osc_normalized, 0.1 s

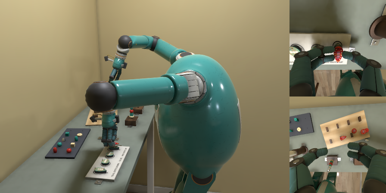R 421 -196 212, 34 4 -94, 2 -100 -3, 45, tips 0 -32 130, 12 30 131, -12 30 131. L 322 175 39, -4 -3 -100, -3 -100 3, 16, tips 0 19 129, 12 -15 131, -12 -14 131. Base. Camera -1 1184 577, 16 -94 -30, -99 -17 -1

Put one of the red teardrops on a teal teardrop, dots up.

[0.000, 0.000, 0.000, 0.000, 0.000, 0.000, 0.29, 0.000, 0.000, 0.000, 0.000, 0.000, 0.000, 0.000, 0.000, 0.000, -0.002, 0.002, -0.013, 0.000, 0.000, 0.000, 0.98, 0.000, 0.000, 0.000, 0.000, 0.000, 0.000, 0.000, 0.000, 0.000, 0.000, 0.000, 0.000]
